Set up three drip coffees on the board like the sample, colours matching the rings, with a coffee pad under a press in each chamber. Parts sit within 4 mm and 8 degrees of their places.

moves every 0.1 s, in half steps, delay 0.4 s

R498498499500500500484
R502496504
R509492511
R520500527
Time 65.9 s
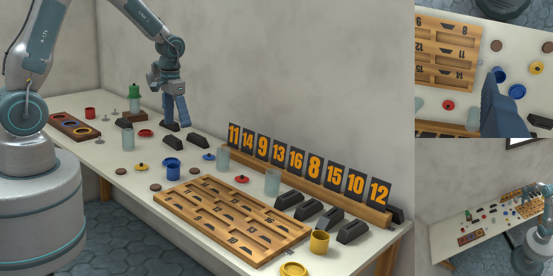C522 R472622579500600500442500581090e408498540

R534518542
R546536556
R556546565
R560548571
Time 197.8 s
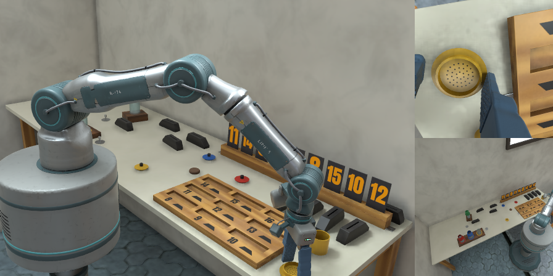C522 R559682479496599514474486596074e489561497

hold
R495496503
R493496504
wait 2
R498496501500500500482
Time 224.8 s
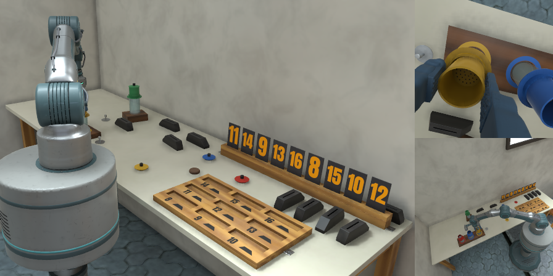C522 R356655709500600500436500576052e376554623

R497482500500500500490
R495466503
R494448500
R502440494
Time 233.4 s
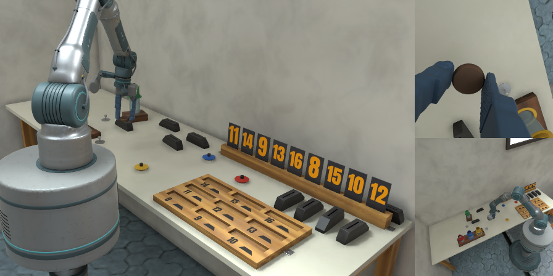C522 R409650668487599499401487500041e409518601

R410474555
R412472557
R412472557
R410474557
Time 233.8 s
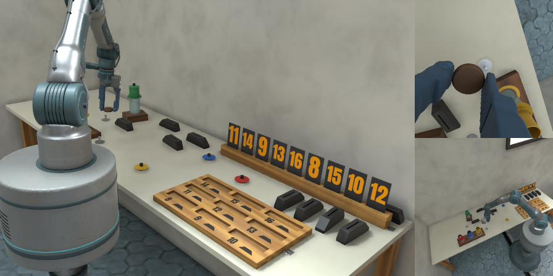C522 R390644681487599499401487500041e399522605

R412478555
R423492546
R439508536
R465522521
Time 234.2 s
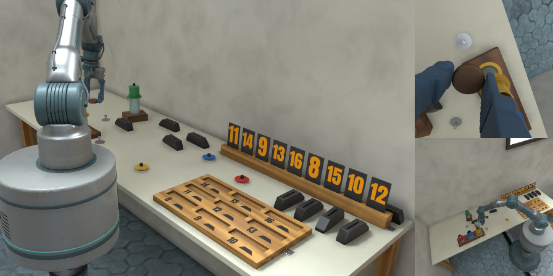C522 R371639694487599499401487500041e390528610

R486524506502500502500
R498514498
hold
hold
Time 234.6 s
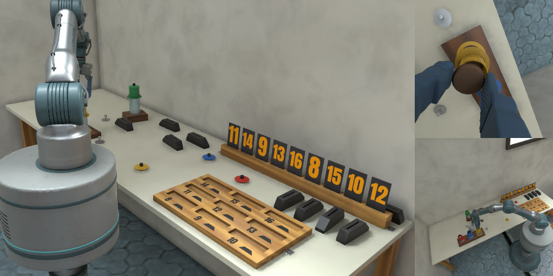C522 R356639704487599499401487500041e382539616

hold
hold
hold
hold
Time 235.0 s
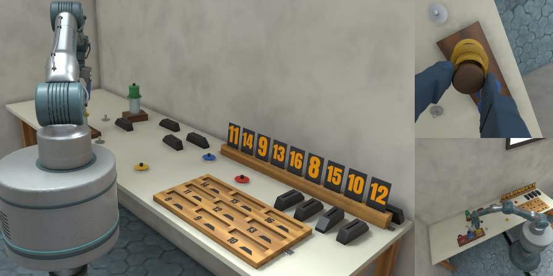C522 R355642704486599500401486500041e381541618

R502496496
hold
R500496496
hold
R498498496
R496506498
R492512500
R492512500
R496508498
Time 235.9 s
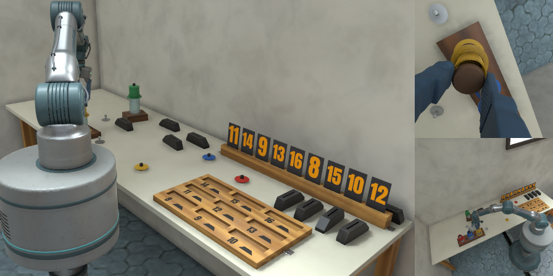C522 R355642704486599500401486500041e381541618

hold
hold
hold
R500498496500500500504
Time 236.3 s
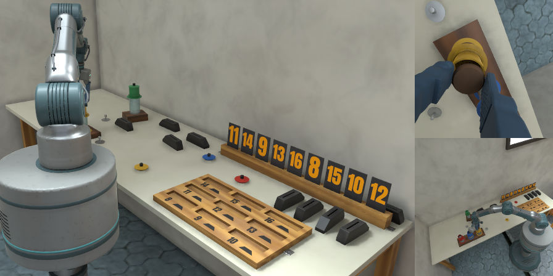C522 R354645705486599500401486500041e380543619

hold
hold
hold
hold
hold
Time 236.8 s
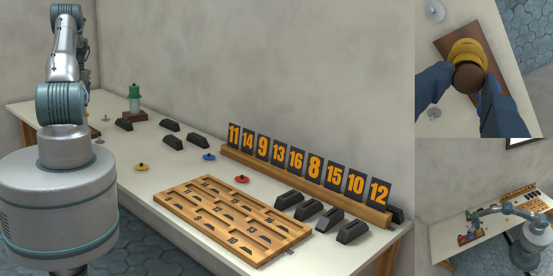C522 R354645705486599500401486500042e380543619

R500486498500500500482
R502476496500498500500
R512466488502494498500
R527466475502490496500
R552478459500486496500
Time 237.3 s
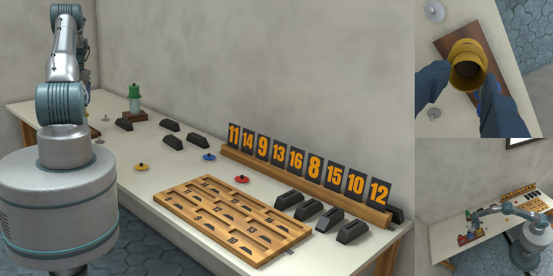C522 R354645705486599500401486500045e380543619

R571498447500482494500
R581518441500480494500
R577530440500482494500
R567552448501482494500
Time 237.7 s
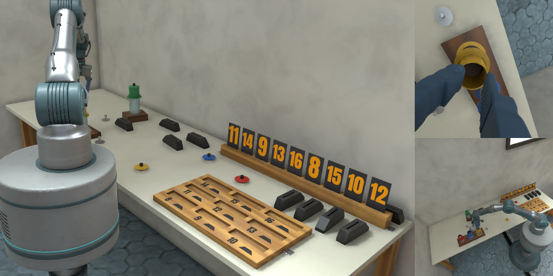C522 R358639702488599500401488495027e382538616

R553572458501482492500
R538590471500482492500
R525594481499482494500
R514584487502482494500
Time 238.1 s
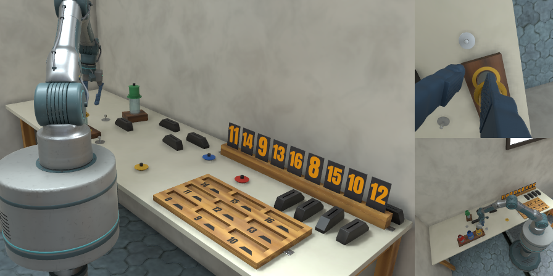C522 R374644690492600499402491481027e388529611

R507570492504482493500
R501548496504484495500
R501532498502488496500
R501514498
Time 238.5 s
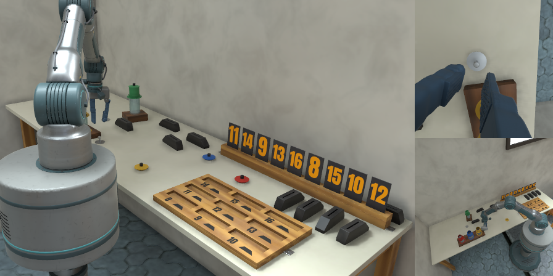C522 R382664685496600498406496467027e391534614

hold
R499496497
hold
hold
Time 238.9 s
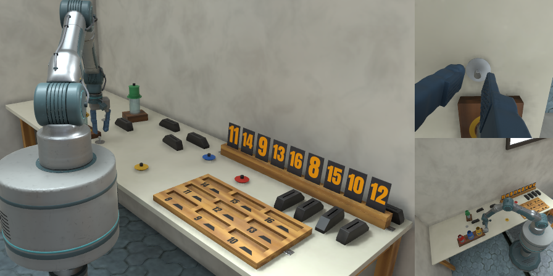C522 R383674684500600499409499458027e389540618

R500504500
R502512501
R502526501
R501534498
R499530497
R499520497
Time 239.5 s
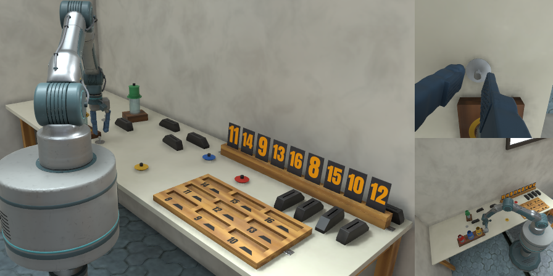C522 R383675684500600500409500458027e389541619

R499510497
hold
hold
hold
